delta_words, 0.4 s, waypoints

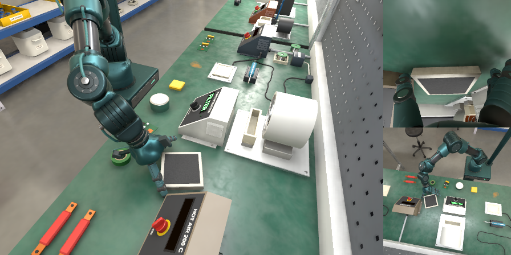R -59 573 385, 42 91 2, -3 -1 100, 126, tips 0 -84 140, 35 103 128, 12 90 139, -12 90 139, -35 103 128. Camera 593, 3 71 70, 100 -4 0

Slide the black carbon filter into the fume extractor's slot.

R right 1 ccw 1t500508504i500499501m500485508r500485508l500499500
